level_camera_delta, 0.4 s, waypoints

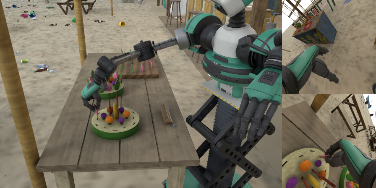R -203 537 927, 16 96 25, -98 18 -8, 2, tips 15 37 124, 24 54 126, 6 54 126, -10 41 59, -21 41 53. L 272 331 501, 1 100 0, 71 0 70, 96, tips 15 12 123, 21 -106 124, 4 -106 125, -13 -107 122, -28 -104 102. Base. Camera 612, 0 45 89, 100 0 0

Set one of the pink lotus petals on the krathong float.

R498508502499500499498t500506498i499497499m500497498r500500501l500500500 L500500500 B500500500
